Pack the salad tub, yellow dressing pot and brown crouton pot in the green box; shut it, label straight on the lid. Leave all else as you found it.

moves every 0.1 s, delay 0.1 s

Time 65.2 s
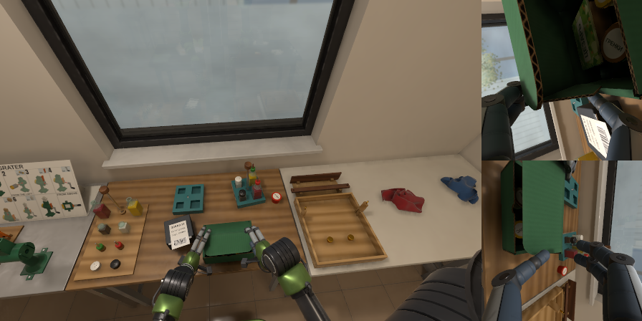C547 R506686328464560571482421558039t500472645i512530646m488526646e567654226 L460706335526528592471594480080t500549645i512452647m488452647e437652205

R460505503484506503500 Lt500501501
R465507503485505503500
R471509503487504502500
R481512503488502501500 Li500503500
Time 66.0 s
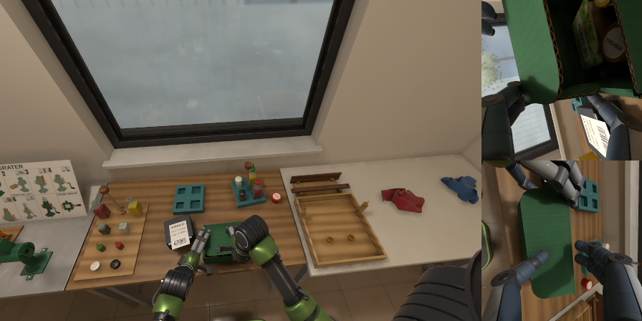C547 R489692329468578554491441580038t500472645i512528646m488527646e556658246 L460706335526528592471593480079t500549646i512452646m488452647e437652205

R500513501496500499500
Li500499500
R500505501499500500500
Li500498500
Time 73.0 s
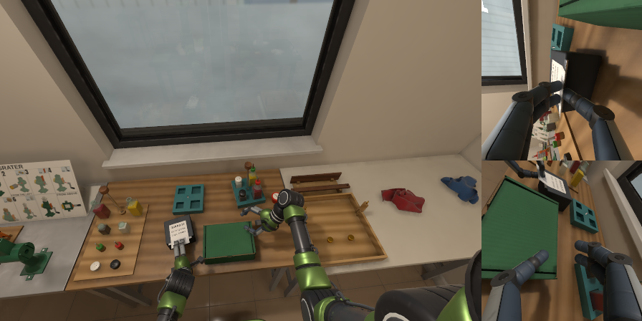C547 R504706355423557527485442580039t500471646i512528646m488527646e551656268 L434719334468532589511595470000t500508646i512493647m488493646e438654209

L499473503503500501500t500494498
L499467504504500501500
L500463503504501501500i500506498
L506464502504501501500
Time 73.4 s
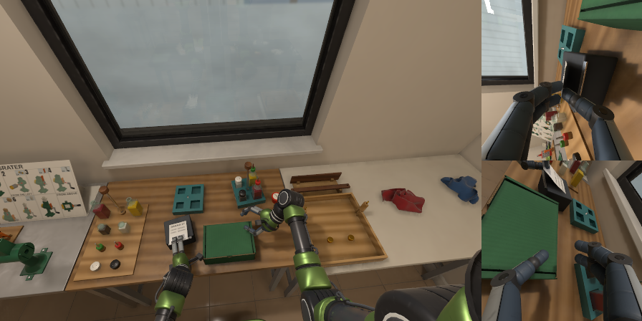C547 R504706355423557527485442580039t500471646i512528646m488527646e551656268 L434709335468528590510596474000t500507646i512494647m488493646e438653207

L514469499503502501500
L530478497502504501500
L545485496502506501500
L557491495502508501500
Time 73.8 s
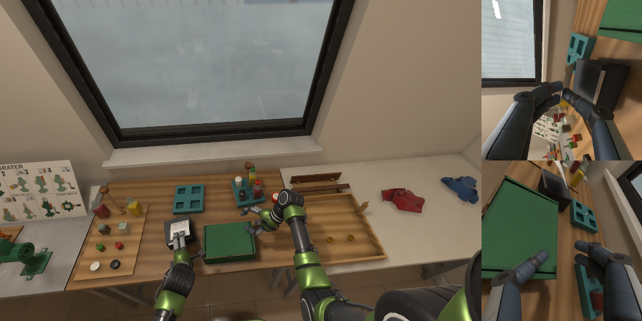C547 R504706355423557527485442580039t500471646i512528646m488527646e551656268 L439702335470526592509597476000t500507646i512494647m488493646e436652206

L565495494501509500500
L568498493500510500500
L570500493500510500500
L570502494500509500500
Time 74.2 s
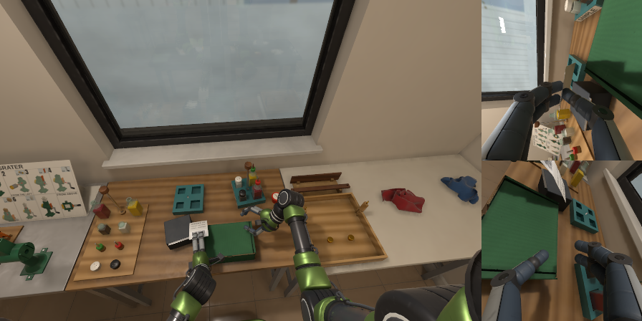C547 R504706355423557527485442580039t500471646i512528646m488527646e551656268 L459700334478525594506597476000t500507646i512494647m488493646e428653211

L569503494500509500500
L560503495499508500500
L547503496499507500500
L529501497
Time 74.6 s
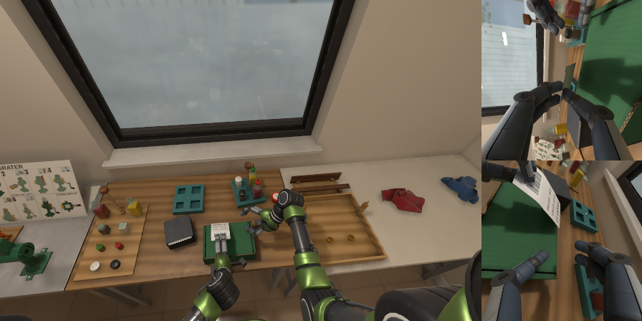C547 R503706355423557527485442580039t500471646i512528646m488527646e551656268 L480701333487525596503597475000t500507646i512494647m488493646e427655222

hold
L505500498
hold
hold
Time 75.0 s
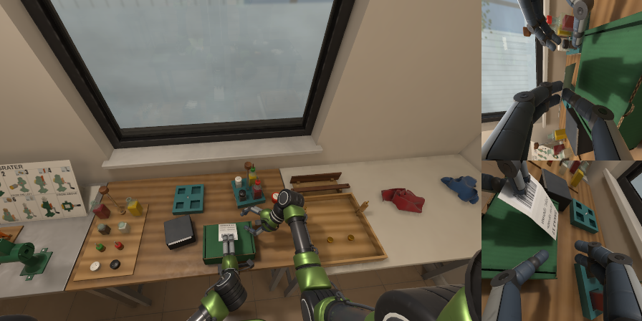C547 R503706355423557527485442580039t500471646i512528646m488527646e551656268 L486702332490526596503597475000t500507646i512495647m488493646e429656225

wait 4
L499499498
hold
hold
hold
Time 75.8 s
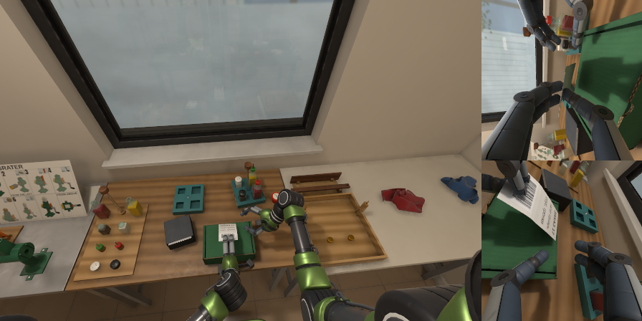C547 R503706355423557527485442580039t500471646i512528646m488527646e551656268 L486702332490526596503597475000t500507646i512494647m488493646e428656225

L500502499
L500506500
L500511499499500500500
R499499499 L500514498498500500500
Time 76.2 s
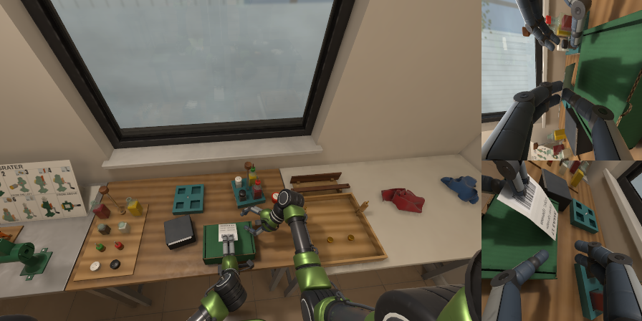C547 R503706355423557527485442580039t500471646i512528646m488527646e551656268 L486703332490526596503597475000t500507646i512494647m488493646e428656225

R493500498500499499500 L501515496496500499500
R486501497500499498500 L501516495494500499500
R476503496500499497500 L501515493493500499500
R468504495499500496500 L501514493491500499500
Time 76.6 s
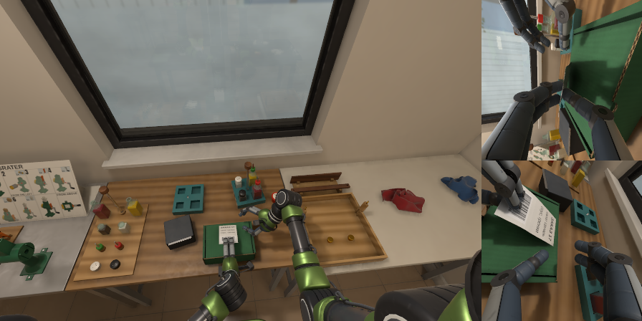C547 R500706354423559526483443580039t500471646i512528646m488527646e550656268 L486708331490531595504595469000t500507646i512494647m488493646e429656226

R462505495499500495500 L500513494490500499500
R461506495499499495500 L500511496488500499500
R464507496499499496500 L500509498489500499500
R470509496 L500506499490501499500
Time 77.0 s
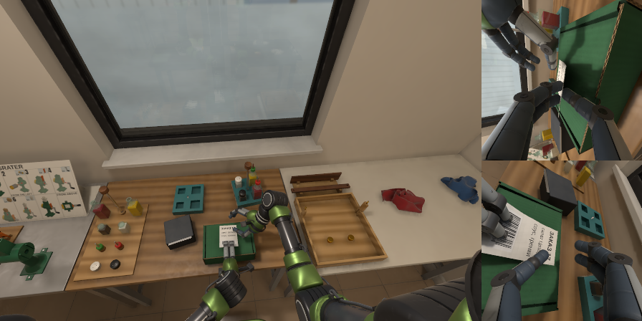C547 R490708353426563525480444581039t500471646i512528646m488527646e548656269 L486712330490540591505591460000t500507646i512495647m488493646e430656226

R477511496
R484512496
R491510497500500500500
R496508498 L501499499
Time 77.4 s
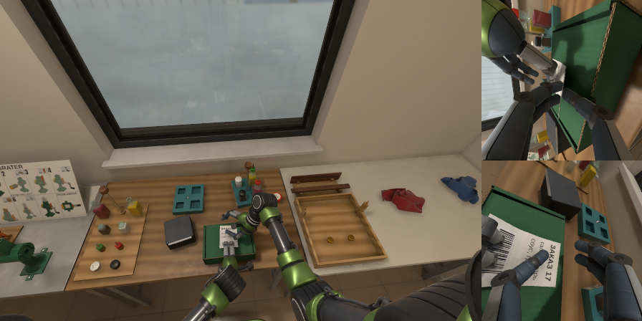C547 R482712352427564524479445581039t500471646i512528646m488527646e546655271 L486714329491547588505588453000t500507646i512494647m488493646e432657227

R499505499
hold
hold
hold
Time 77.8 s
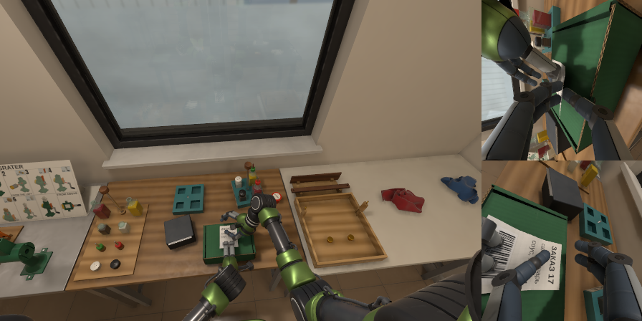C547 R482713352427564524479446581036t500474645i512528646m488527646e545655272 L486714330491547588505588453000t500508646i512494648m488493646e432657227

Rt500496501 Lt500497499i500503499m500502500
Lt500501500i500501500m500501500
Rt500495501 Lt500502500i500498500m500498500
Rt500495502 Lt500503500i500497500m500497500
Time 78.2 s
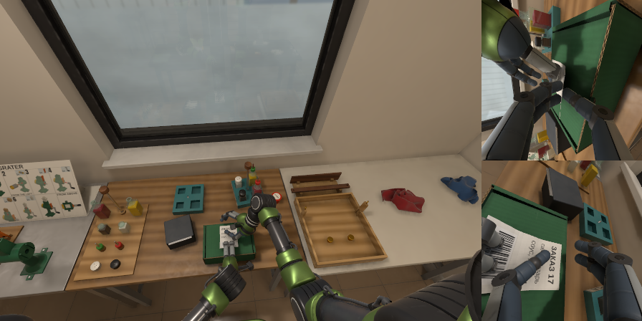C547 R482713352427564524479446581036t500474645i512528646m488527646e545655272 L486714330491547588505588453000t500508646i512494648m488493646e432657227

Rt500494502 Lt500504500i500496500m500495500
Lt500508500i500490500m500491500
R500503500t500493502 Lt500508499i500492499m500494500
Lt500507499i500495499
